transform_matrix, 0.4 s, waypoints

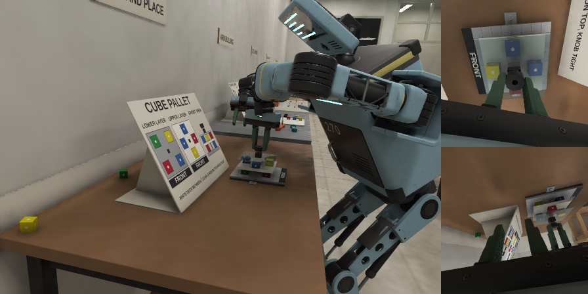R 416 -253 145, 31 62 -72, -89 45 0, 34. L 406 -10 103, 2 0 -100, 73 -69 2, 28. Base. Camera 754 980 352, -20 -95 -24, -98 20 5
right matrix: -0.319 -0.895 0.313 0.416 -0.642 0.447 0.623 -0.253 -0.697 -0.002 -0.717 0.145; gripper: 0.034
left matrix: 0.685 0.728 0.024 0.406 0.728 -0.685 0.002 -0.010 0.018 0.016 -1.000 0.103; gripper: 0.028
base: 0.000 0.000 0.000

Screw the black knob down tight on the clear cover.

right matrix: -0.319 -0.895 0.313 0.416 -0.642 0.447 0.623 -0.253 -0.697 -0.001 -0.717 0.144
left matrix: 0.998 -0.063 0.027 0.406 -0.063 -0.998 0.004 -0.011 0.026 -0.006 -1.000 0.103; gripper: 0.000
